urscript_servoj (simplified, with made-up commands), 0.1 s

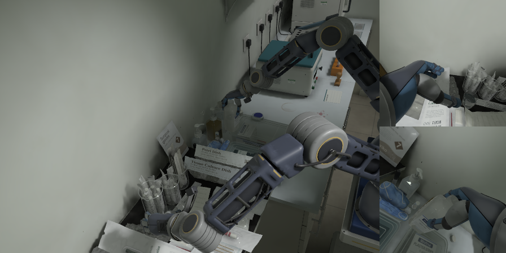R joints 20 42 17 97 30 -2 -35, 833 -183 928, 13 11 -98, 99 -10 12, 51, tips 13 7 105, 17 70 105, 3 70 105, -11 69 102. L joints 42 44 -9 79 79 55 -47, 752 483 1044, 39 -63 -67, -85 -53 0, 75, tips 12 4 104, 18 -83 105, 4 -83 106, -11 -83 102. Torso joints 527. Camera 338 901 1791, 44 -65 -62, -87 -47 -12
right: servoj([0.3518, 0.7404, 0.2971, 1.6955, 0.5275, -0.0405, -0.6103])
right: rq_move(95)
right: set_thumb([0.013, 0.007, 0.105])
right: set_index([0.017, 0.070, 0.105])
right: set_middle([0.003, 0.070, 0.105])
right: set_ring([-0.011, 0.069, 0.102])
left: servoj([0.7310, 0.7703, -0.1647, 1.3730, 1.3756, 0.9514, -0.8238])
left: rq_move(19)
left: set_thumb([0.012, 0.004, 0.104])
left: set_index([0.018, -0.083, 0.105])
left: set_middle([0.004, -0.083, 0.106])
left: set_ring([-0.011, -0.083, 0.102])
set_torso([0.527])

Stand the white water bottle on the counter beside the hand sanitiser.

right: servoj([0.1325, 0.7822, 0.0929, 1.5688, 0.6122, 0.0234, -0.5393])
right: rq_move(142)
right: set_thumb([0.013, 0.023, 0.103])
right: set_index([0.017, 0.061, 0.105])
right: set_middle([0.003, 0.064, 0.104])
right: set_ring([-0.010, 0.067, 0.102])
left: servoj([0.7318, 0.7708, -0.1649, 1.3721, 1.3751, 0.9525, -0.8233])
left: rq_move(18)
left: set_middle([0.004, -0.084, 0.106])
left: set_ring([-0.011, -0.084, 0.102])
